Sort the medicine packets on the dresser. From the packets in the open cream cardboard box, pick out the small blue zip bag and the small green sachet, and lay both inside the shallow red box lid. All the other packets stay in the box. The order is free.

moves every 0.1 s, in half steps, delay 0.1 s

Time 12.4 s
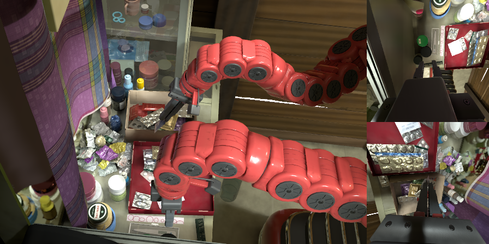C553 R505747435460592501409460507002e579702432 L509733358500600500499500600021e557662349

R549538379496494476500
R544544381495494478500
R543548383495494478500e475488486
R545552384495494478500e469486486
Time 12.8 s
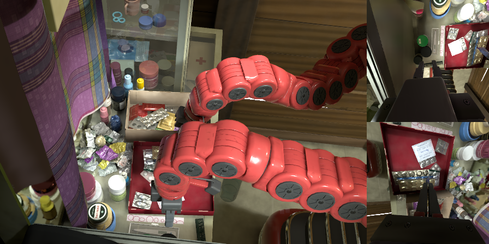C553 R513752415473596499404473504002e579700426 L509733358500600500499500600021e557662349

R548556392494494480500e473488487
R553560405493496481500e482502481
R562566434496496485500e507522479
R561562462498498490500e524536480
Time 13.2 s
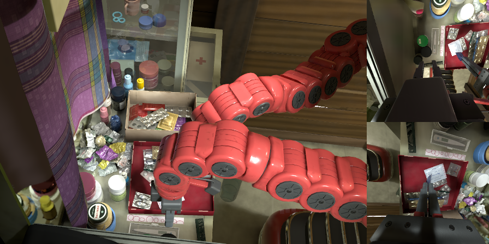C553 R520762397484599496401485501002e575698423 L508734358500600500499500600021e557662349

R558556485e535542486
R550546497500500496500
R535532501
hold
